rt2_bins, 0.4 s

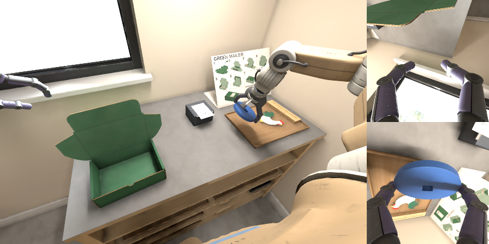R 411 -587 134, 31 -22 -92, 95 10 30, 114, tips 0 -66 147, 0 64 147. L 607 122 337, 38 -43 -82, 18 90 -39, 49, tips 0 33 146, 0 -33 147. Base. Head -32 43. Camera 88 -46 585, 62 -38 -69, -52 -85 0

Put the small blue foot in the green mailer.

0 125 199 128 123 116 170 56 128 128 128 128 128 128 128 128 127 128 128 128 156 128 128 128 128 128 128 128 128 128 128 128
